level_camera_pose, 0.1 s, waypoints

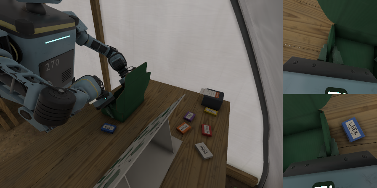R -153 516 551, 50 82 -28, -49 1 -87, 9. L -38 484 751, 51 80 -31, -50 -2 -87, 18. Base. Camera 544, 1 56 83, 100 -1 0
R462629388550582472451501413009 L491621438551580469450498413018 B500500500

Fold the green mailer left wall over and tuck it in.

R462633386551581470451499413000 L491621439551581470450500413008 B500500501
